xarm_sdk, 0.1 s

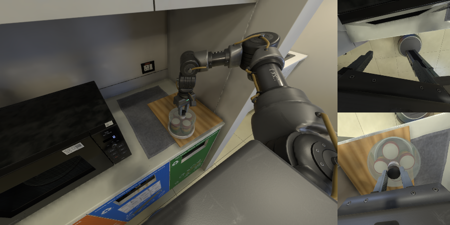R 493 -373 1082, 0 0 -100, -2 100 0, 33. L 351 330 1320, 0 0 -100, -34 -94 0, 110. Base. Head -32 46. Camera 118 -43 1585, 59 -37 -72, -53 -85 0
right.set_servo_cartesian([493.1, -372.9, 1081.7, -180.0, 0.2, -178.8])
right.set_gripper_position(254)
left.set_servo_cartesian([350.5, 329.7, 1320.5, 179.8, 0.0, -20.1])
left.set_gripper_position(850)
base.move(0.0, 0.0, 0.0)
head.move(-31.9, 46.0)

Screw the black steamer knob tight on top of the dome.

right.set_servo_cartesian([493.3, -372.9, 1081.6, -180.0, 0.2, -179.4])
right.set_gripper_position(339)
left.set_servo_cartesian([350.7, 329.7, 1320.4, 179.8, 0.0, -20.1])
